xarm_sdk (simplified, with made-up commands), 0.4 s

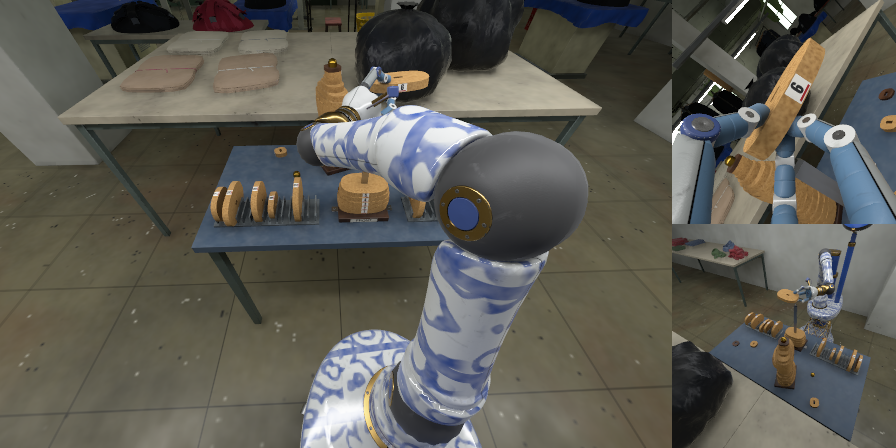R 608 -45 409, 73 -68 5, -8 -16 -98, 10, tips 0 -22 147, 2 6 145, -8 6 143. Base. Head -7 49. Camera 17 142 645, 66 -8 -75, -12 -99 0
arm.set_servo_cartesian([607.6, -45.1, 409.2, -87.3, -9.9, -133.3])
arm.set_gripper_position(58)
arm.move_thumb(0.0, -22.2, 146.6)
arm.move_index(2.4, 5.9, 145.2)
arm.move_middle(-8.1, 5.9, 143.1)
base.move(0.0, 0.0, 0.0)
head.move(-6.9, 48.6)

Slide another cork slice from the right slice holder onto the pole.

arm.set_servo_cartesian([605.9, 7.6, 390.1, -87.3, -1.5, -134.5])
arm.set_gripper_position(0)
arm.move_thumb(0.0, -0.2, 135.6)
arm.move_index(-11.6, -13.1, 131.2)
arm.move_middle(7.5, -4.4, 131.6)
head.move(-6.8, 48.7)
